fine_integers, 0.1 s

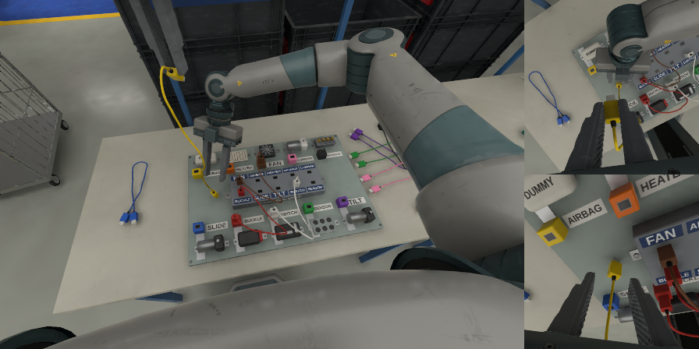R 500 64 90, -41 26 -87, -55 -84 1, 45. L 531 75 421, -1 0 -100, -37 -93 0, 19. Base. Head -11 57. Camera 125 -13 644, 53 -10 -84, -19 -98 0
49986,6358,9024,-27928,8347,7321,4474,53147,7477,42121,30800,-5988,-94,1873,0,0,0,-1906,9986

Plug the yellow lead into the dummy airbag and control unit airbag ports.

48112,6475,5751,-26943,10556,6808,4474,53158,7520,42145,30802,-5990,-93,28,0,7,3,-1903,9985
